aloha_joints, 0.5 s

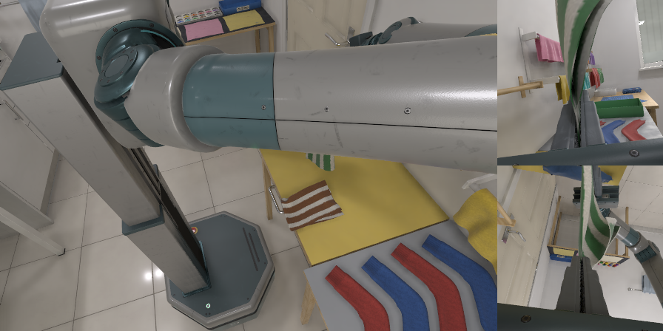R joints 111 46 -123 126 134 -17 131, 489 -26 1241, 1 82 -57, -100 1 0, 2. L joints 8 25 -37 94 137 -44 -110, 495 -20 1029, 24 -95 20, -97 -25 0, 3. Torso joints 906. Base. Camera 132 -585 1641, 12 63 -77, 95 -30 -9
[0.135, 0.442, -0.642, 1.649, 2.392, -0.760, -1.914, 0.03, 1.942, 0.805, -2.151, 2.199, 2.332, -0.304, 2.289, 0.02, 0.906, 0.000, 0.000, 0.000]

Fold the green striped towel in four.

[0.135, 0.442, -0.642, 1.649, 2.393, -0.760, -1.914, 0.05, 1.942, 0.805, -2.151, 2.199, 2.333, -0.304, 2.290, 0.00, 0.906, 0.000, 0.000, 0.000]
